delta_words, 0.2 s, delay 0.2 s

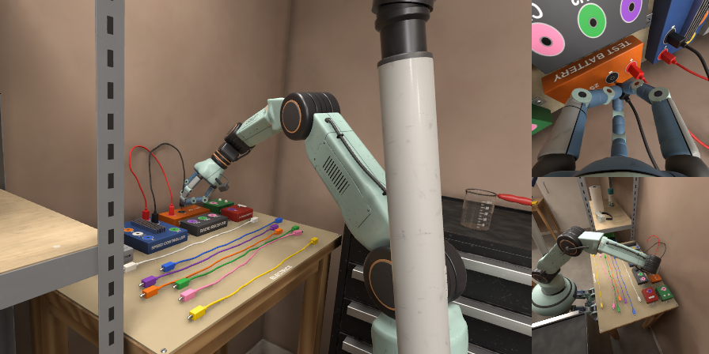R -223 288 1041, -61 78 -12, -76 -62 -19, 5, tips 0 -6 143, 12 4 146, -13 3 145. Base. Camera 356, 1 19 98, 100 -8 0

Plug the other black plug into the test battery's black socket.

R right 1 down 10 near 1 tipaway 0 close 5t500506496i481493489m520494489 B500500500
